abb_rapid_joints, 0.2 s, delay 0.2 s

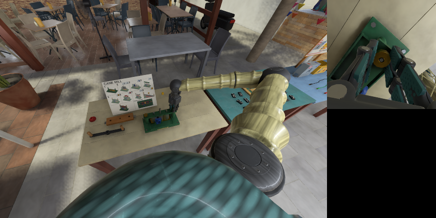R joints 79 78 80 121 77 73 128, 555 -427 136, 0 0 -100, -99 -12 0, 24. Torso joints 799. Base. Head -33 51. Camera 114 -43 842, 53 -34 -78, -54 -84 0
MoveAbsJ [79.1,78.4,79.6,121.2,76.8,73.4,128.1], vmax, fine, tool0;
g_MoveTo 24.5;
Set_torso [799.1];
Set_base [0.0,0.0,0.0];
Set_head [-33.0,50.9];

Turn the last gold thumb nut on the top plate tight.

MoveAbsJ [79.1,78.4,79.6,121.1,76.9,73.3,128.0], vmax, fine, tool0;
g_MoveTo 43.7;
Set_base [0.2,0.0,0.0];
